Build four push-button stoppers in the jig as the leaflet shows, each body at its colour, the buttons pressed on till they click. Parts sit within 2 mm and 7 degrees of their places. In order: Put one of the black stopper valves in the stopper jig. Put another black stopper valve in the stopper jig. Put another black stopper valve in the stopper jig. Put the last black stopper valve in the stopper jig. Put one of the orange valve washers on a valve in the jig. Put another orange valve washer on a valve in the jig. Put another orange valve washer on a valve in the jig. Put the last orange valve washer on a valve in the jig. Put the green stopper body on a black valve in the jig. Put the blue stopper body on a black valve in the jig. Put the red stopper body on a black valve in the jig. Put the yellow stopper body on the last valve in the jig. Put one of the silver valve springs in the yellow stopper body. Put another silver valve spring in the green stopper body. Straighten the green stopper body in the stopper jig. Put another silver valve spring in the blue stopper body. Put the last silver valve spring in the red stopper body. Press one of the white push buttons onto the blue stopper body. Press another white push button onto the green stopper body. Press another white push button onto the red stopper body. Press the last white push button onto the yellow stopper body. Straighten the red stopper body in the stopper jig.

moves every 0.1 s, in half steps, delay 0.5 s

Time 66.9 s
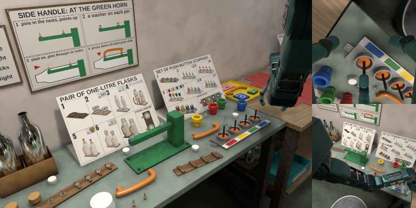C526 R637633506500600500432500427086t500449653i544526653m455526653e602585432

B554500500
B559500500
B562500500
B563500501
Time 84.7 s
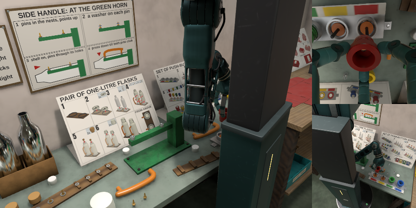C526 R569625476500600501400500495048t500467652i528516653m472516652e530602425

R497510499
R496518497
R499520498
R500520500
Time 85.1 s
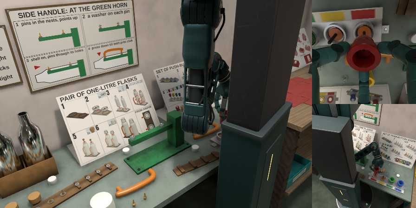C526 R569626475500600500400500496048t500467652i528516653m472516652e529602422

R500520500
R500526500
R500540500
R500552500
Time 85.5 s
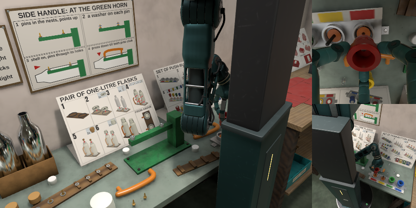C526 R569629474500600500400500496048t500467652i528516653m472516652e528602420

R500548500502500499500
R499538498
R499522498
hold
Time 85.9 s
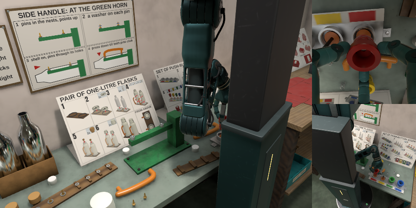C526 R569636474499600500400499496048t500467652i528516653m472516652e527601417

hold
Rt500504499i495496498m505497499
R500502500500498500500t500501500i498499500m502499500
Rt500499500i501500500m499500500
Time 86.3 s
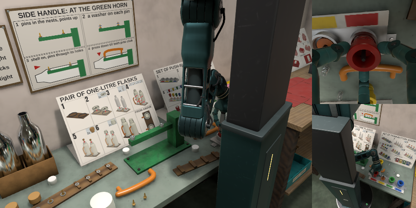C526 R569644474500600500400500496048t500467652i528516653m472516652e526601415

R500498500500500500500t500499500i501501500m499501500
R498484501t500498500i502501500m498501500
R497466506t500498500i502501500m498501500
R489456518498498501500t500495500i505503500m495503500
R478456531498494501500t500490500i509505500m491505500
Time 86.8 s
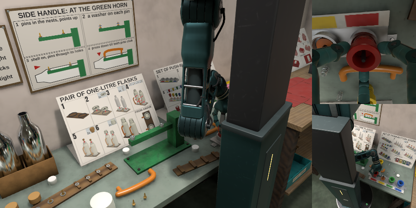C526 R569644474500600501400500495050t500466653i529517653m472516653e526601414

R463476553500488500500i508505500m492505500
R450496574500484500500
R443508582500482500500
R441512583501482502500
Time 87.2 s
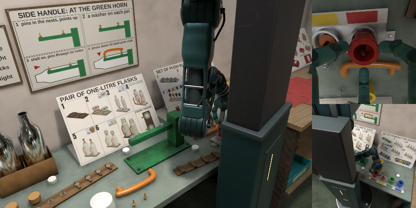C526 R568639475500600500400500496055t500464653i531518653m470518653e526601415

R442516581499482503500
R445518577501484502500
R458518560501488502500
R472514541501492502500
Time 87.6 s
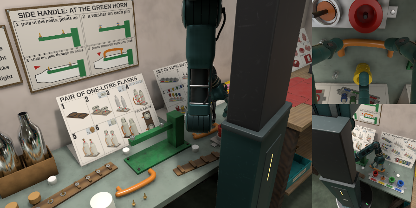C526 R557635491501600500401501484074t500455653i539522653m461522653e532603427

R486508520
hold
hold
hold
